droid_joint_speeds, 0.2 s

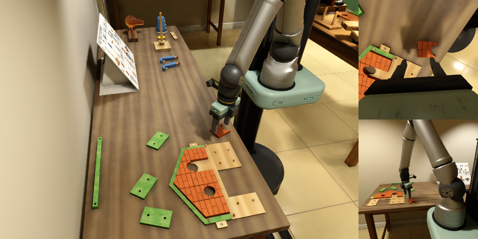R joints 44 25 -12 127 1 28 -87, 249 -335 64, -7 -5 -100, -51 86 -1, 62. Torso joints 464. Base. Camera 926 -637 690, -76 16 -63, 21 98 0

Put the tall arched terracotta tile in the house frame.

[0.60, 0.02, 0.26, 0.28, 0.52, -0.31, -0.36, 0.44, 0.000, 0.000, 0.000, 0.00]
